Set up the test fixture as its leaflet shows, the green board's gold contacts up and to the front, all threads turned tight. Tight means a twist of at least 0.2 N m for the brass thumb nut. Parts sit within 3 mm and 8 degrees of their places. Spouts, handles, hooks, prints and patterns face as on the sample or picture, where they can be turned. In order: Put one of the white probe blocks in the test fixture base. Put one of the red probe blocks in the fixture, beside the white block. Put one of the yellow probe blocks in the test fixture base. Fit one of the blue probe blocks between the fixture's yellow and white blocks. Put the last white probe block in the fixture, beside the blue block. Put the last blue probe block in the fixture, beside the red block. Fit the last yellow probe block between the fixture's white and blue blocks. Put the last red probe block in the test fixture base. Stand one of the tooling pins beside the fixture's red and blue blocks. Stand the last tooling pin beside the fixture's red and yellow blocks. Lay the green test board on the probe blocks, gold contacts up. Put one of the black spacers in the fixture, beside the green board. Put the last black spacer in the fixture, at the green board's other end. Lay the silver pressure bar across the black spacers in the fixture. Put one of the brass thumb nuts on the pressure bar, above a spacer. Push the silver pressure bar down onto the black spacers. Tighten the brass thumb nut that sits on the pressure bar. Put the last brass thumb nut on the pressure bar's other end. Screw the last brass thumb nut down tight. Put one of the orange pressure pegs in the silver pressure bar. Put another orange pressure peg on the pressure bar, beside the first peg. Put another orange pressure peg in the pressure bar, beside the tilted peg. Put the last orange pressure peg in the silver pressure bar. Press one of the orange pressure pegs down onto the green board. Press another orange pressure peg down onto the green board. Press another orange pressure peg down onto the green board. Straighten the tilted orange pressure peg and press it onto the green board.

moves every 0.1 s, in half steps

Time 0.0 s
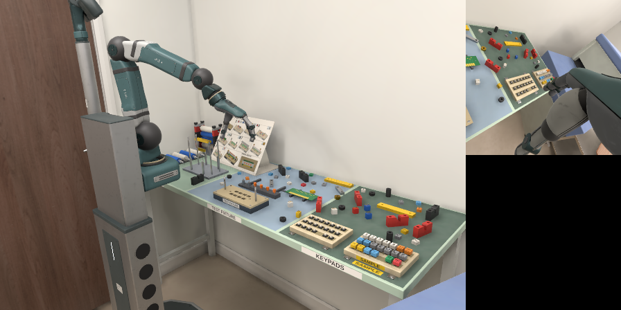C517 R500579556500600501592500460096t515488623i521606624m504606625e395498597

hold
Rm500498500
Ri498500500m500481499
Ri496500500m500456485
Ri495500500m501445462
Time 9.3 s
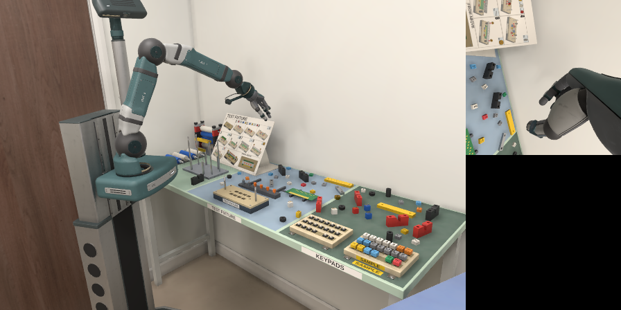C517 R536579634548585479547495588020t515522625i516571625m506544574e428502578

B500500427
B500500430
B500500435
B500500439
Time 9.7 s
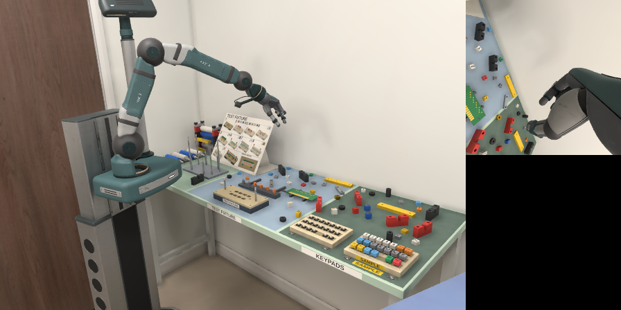C517 R546579602543585470564495577020t515522625i516571625m506544574e429502570

R500498500 B500500445
B500500450
R500500500 B500500456
B500500463
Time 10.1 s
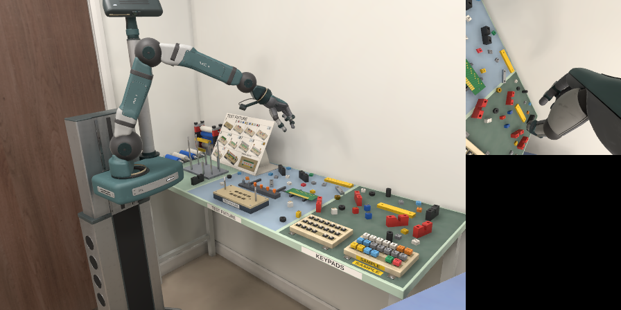C517 R550578581538585465573495568020t515522625i516571625m506544574e429502563

R500500500 B500500469
B500500476
R499500502 B500500482
R499500502 B500500490
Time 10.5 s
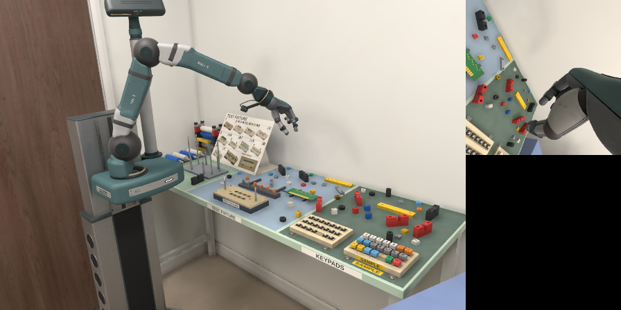C517 R550579569535586462578495562020t515522625i516571625m506544574e429502560

B501500496
B506500500
B514500500
B524500500
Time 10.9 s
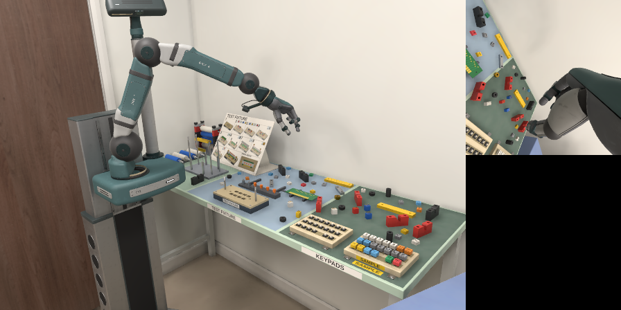C517 R553578566535585462578495562020t515522625i516571625m506544574e430502558

B534500500
B543500500
B551500500
B557500500
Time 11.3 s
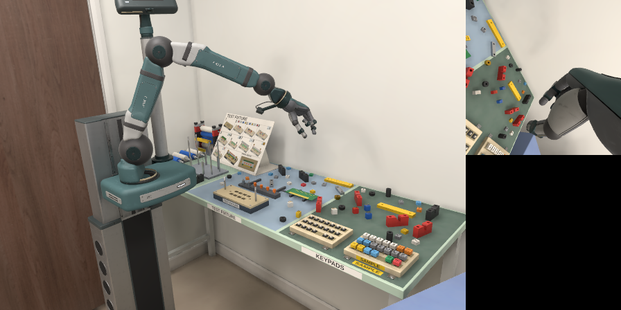C517 R566578552535585462578495562020t515522625i516571625m506544574e442502546

B563500500
B566500499
B569500499
B570500499
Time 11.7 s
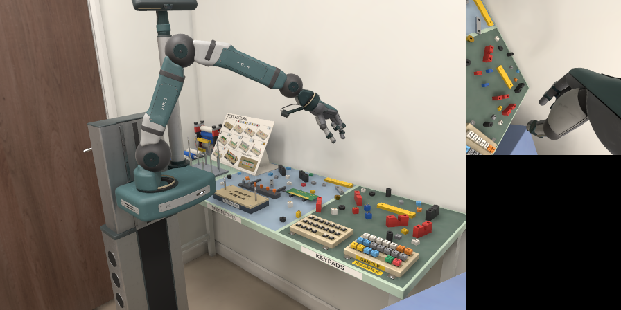C517 R584579534535585462578495562020t515522625i516571625m506544574e462502526

B570500500
B567500500
B565500500
B560500499
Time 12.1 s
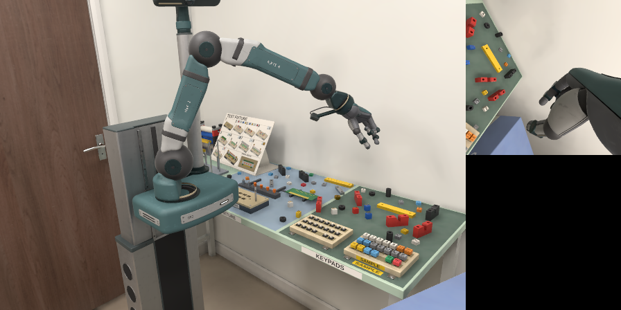C517 R606579510535586462579495562020t515522625i516571625m506544574e482502505

B554500499
B547500499
B539500500
B530500500
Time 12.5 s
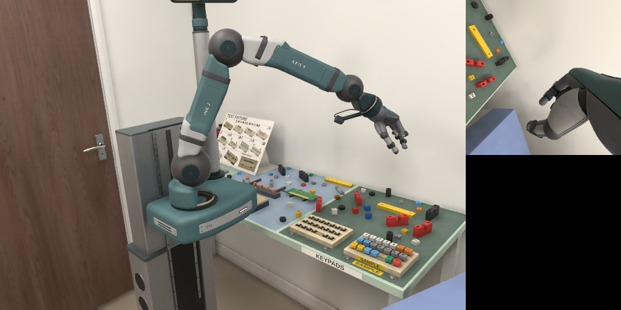C517 R620579496535586462579495562020t515522625i516571625m506544574e497502490

B520500500
B510500500
hold
hold
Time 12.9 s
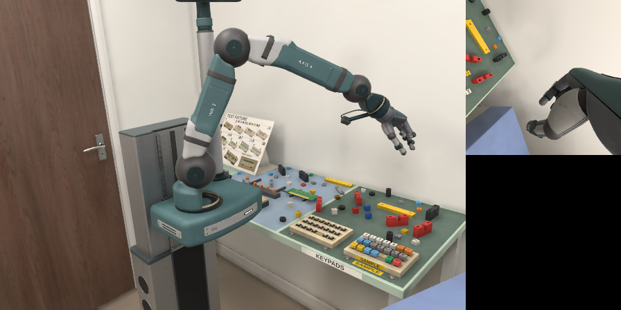C517 R622579494535586462579495562020t515522625i516571625m506544574e501502486

hold
hold
hold
hold
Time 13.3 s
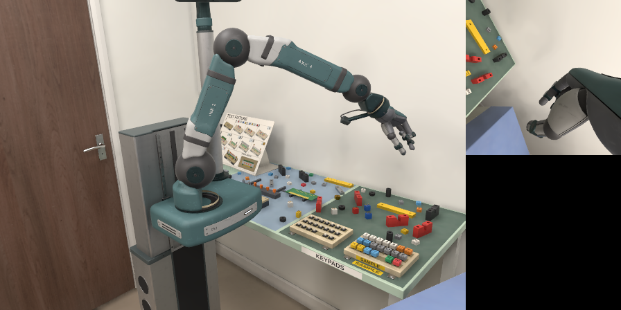C517 R622579494535586462579495562020t515522625i516571625m506544574e500502486

R499502502
R498512511500498500500
R495524526498494499500
R492542545497488498500
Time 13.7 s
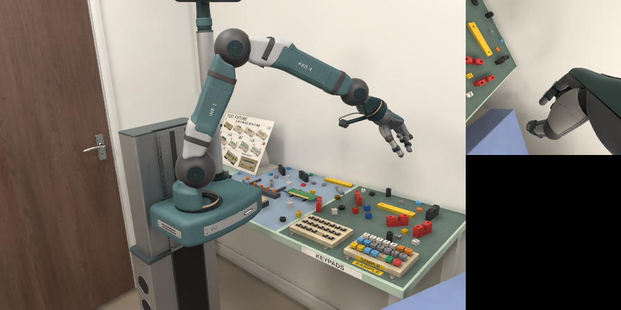C517 R621582497537585462577495564020t515522625i516571625m506544574e501502487

R488558562497484498500
R487570570497482498500
R485574577497482498500
R485576581497480498500
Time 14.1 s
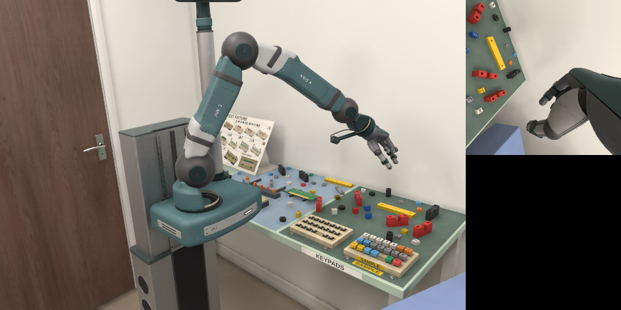C517 R619597512543583465568496573020t515522625i516571625m506544574e505504491

R485576581497480498500
R485574581497480498500
R485576581497480498500
R485576581497480498500
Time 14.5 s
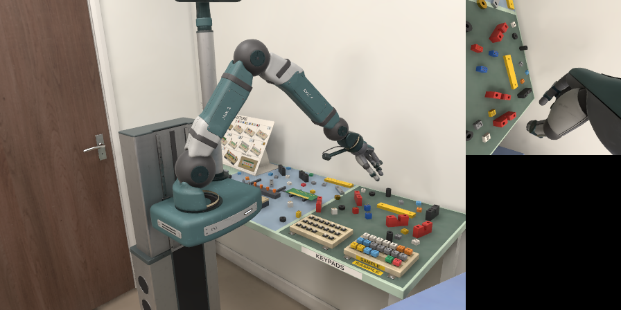C517 R616613529549581469556498583020t515522625i516571625m506544574e513509497

R485576581498480496500
R485574581498482496500
R483574580497482498500
R483574580497482498500
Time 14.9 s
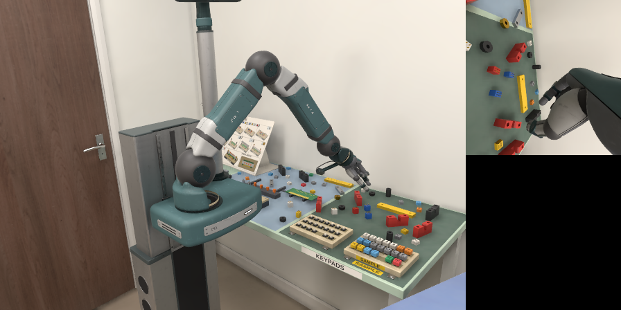C517 R613629545555580474545499589020t515522625i516571625m506544574e521517506

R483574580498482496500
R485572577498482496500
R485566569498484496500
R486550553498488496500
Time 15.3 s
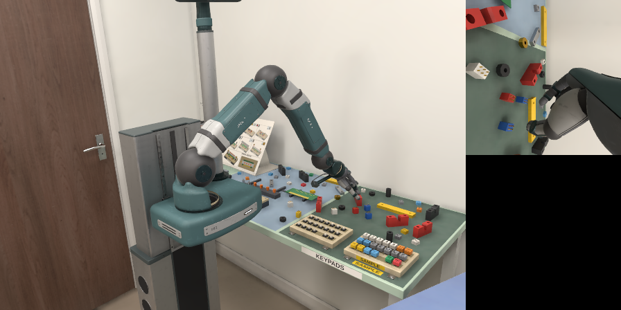C517 R611644561560577479534500594020t515522625i516571625m506544574e527528516

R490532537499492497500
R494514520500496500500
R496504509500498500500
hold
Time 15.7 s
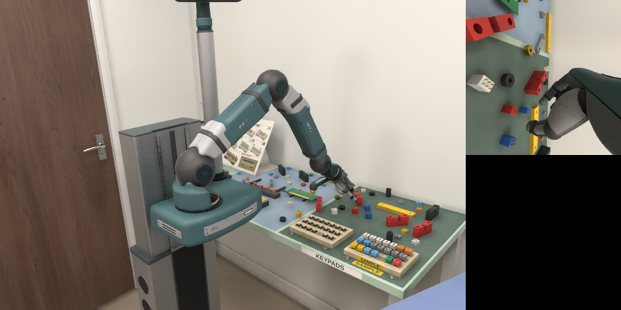C517 R610647564561577480531500595020t515522625i516571625m506544574e529532520

hold
hold
hold
R491504489
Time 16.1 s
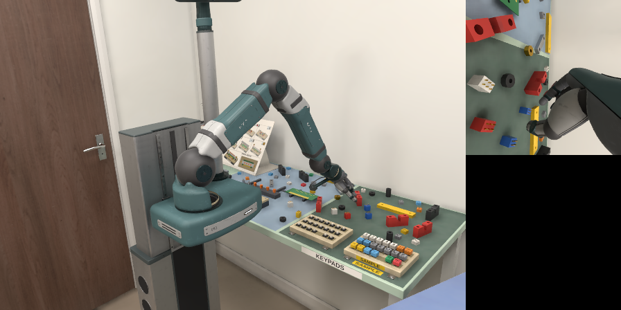C517 R610647564561577480531500595020t515522625i516571625m506544574e529532520

R479510477500502500500
R463518461
R454526453500504500500
R465536462
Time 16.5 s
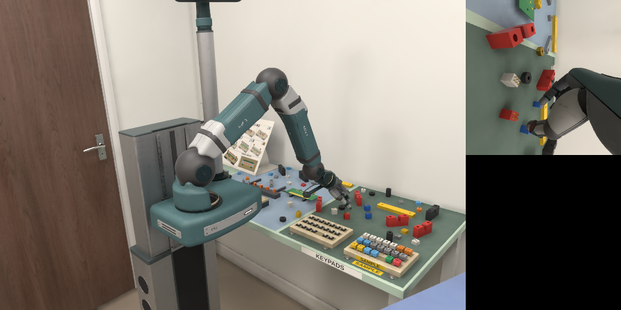C517 R603651557560577479532500595020t515522625i516571625m506544574e528530518

R481542478
R492540490
R498530496
R500516500
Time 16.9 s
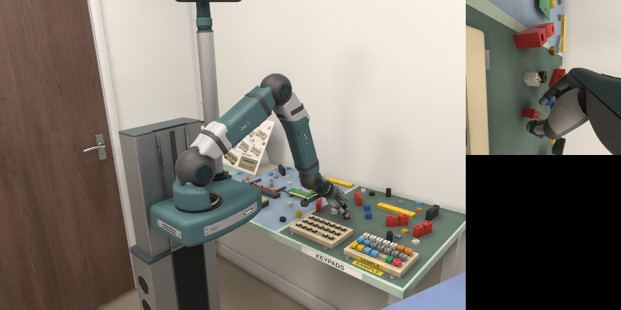C517 R600659554560577479533500594020t515522625i516571625m506544574e531535519

hold
R500500500
hold
Rt500506500i500496500
hold
Rt500506500i500496500
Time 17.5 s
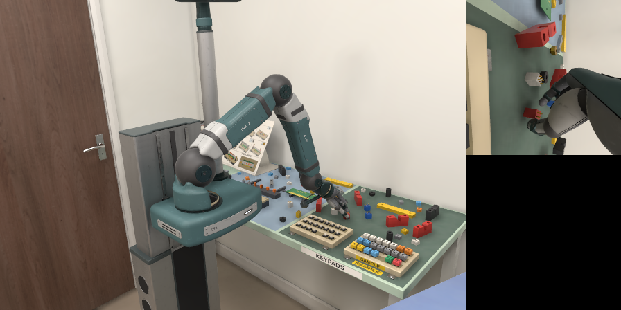C517 R600659554560577479533500594015t515526625i516569625m506544574e532535520

Rt500505500i500496500
Rt500504500i500496500
Rt500504500i500495500
Rt500505500i500495500
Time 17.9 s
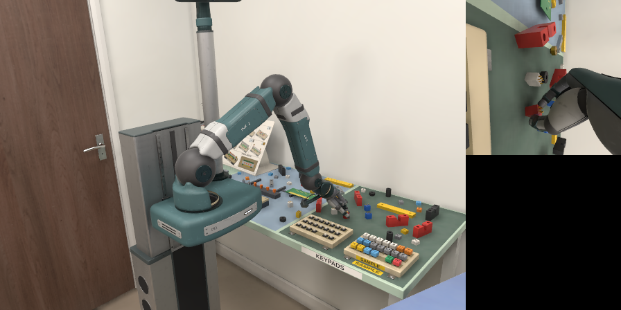C517 R600659554560577479533500594007t516531625i516564625m506544574e532535520

Rt500505500i500495500
Rt500502499i500498499
Rt500505498i500495498m500500498
Rt500506498m500500497
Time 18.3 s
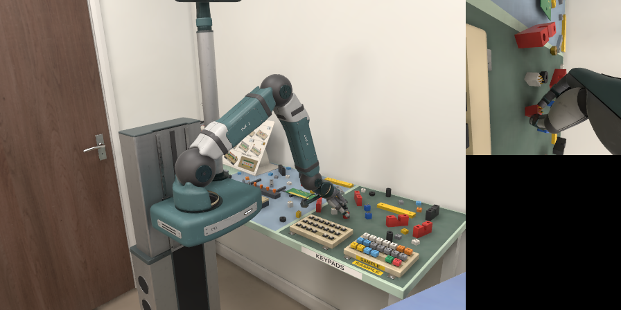C517 R600659554560577479533500594005t515533625i516562625m506544574e532535520

Rt501507498i501494499m500500497
Rm500500497
Rm500500497
Ri501494498m500500497
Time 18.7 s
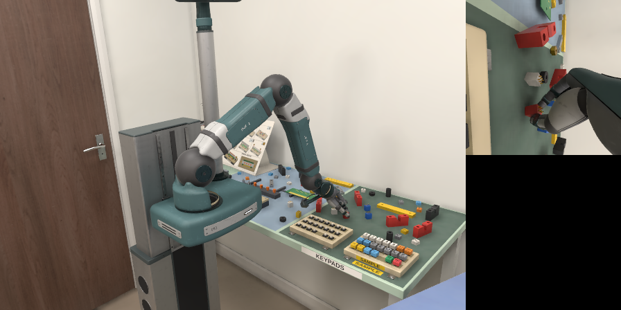C517 R600659554560577479533500594003t515534624i516561626m506544570e532535520

Rt501507498m500500497
Ri501493498m500500497
Rm500500497
Rm500500497
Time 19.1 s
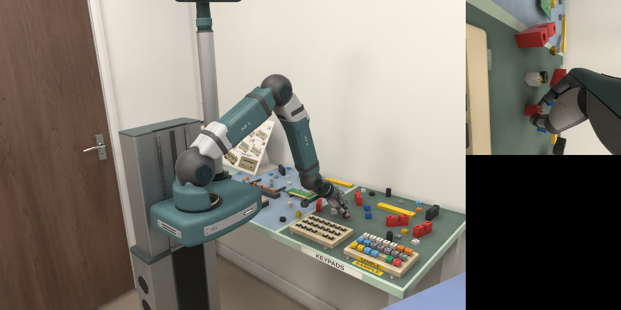C517 R600659554560577479533500594003t515534624i516561625m506544567e532535520

Rt501505499i501495499m500501498
Rm500501500
Rm500500502
hold
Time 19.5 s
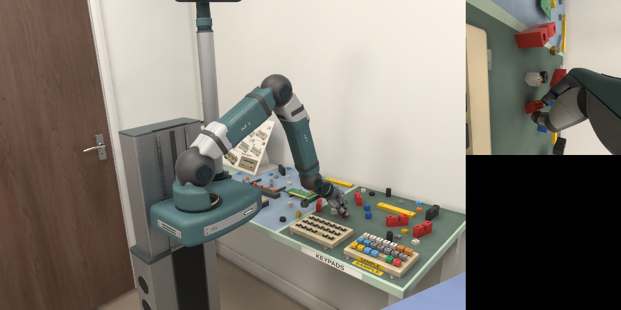C517 R600659554560577479533500594000t516539623i517557624m506545565e532535520

Rt500501500
hold
hold
R500502500m500500501
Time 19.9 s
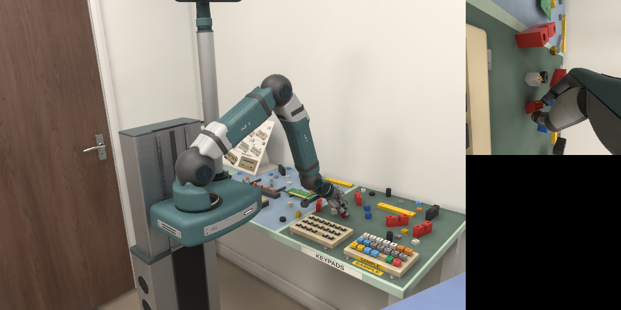C517 R600659554560577479533500594000t516539623i517557624m506544566e532535520

R500502500502502501500
R500500500506510513500
R503498499511518524500
R504496501513524528500
